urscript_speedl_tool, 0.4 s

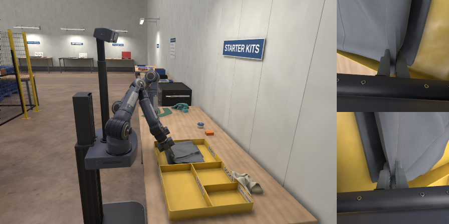R 44 709 1273, 49 87 7, 86 -50 14, 7. L 14 710 1459, 49 87 7, -86 50 -14, 8. Base. Camera 1594, 1 30 95, 100 -2 0

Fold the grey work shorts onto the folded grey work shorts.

speedl(in_tool([0.000, -0.006, 0.002, 0.00, 0.00, 0.00]), a=5) # right
rq_move(244) # right
speedl(in_tool([0.000, 0.006, 0.002, 0.00, 0.00, 0.00]), a=5) # left
rq_move(242) # left
set_base([0.000, 0.000, 0.000])
